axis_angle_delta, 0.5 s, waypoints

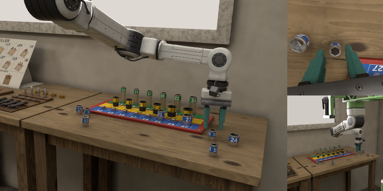R 677 -366 42, -4 -1 -100, -26 97 0, 39. Base. Camera -248 -522 356, 88 40 -24, 42 -91 4

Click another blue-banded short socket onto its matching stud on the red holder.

position: -0.2 0.0 -2.9; rotation: 0.44 -0.90 -0.01 2.4
base: 0.0 0.0 0.0
